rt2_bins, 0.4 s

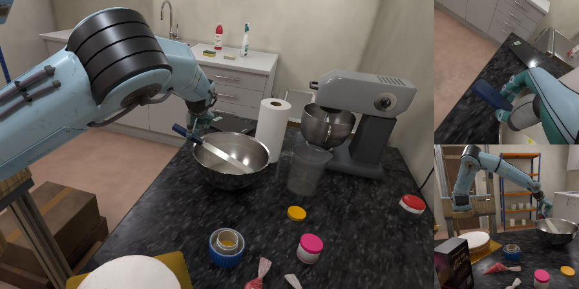R 508 525 162, -17 1 -98, 4 100 0, 18, tips 16 29 124, 24 63 125, 6 62 125, -10 43 56, -22 42 51. Camera 728 -265 617, -14 85 -51, 98 21 8

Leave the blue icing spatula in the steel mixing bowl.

0 131 128 124 128 124 128 246 128 128 128 128 128 128 128 128 128 128 128 128 128 128 128
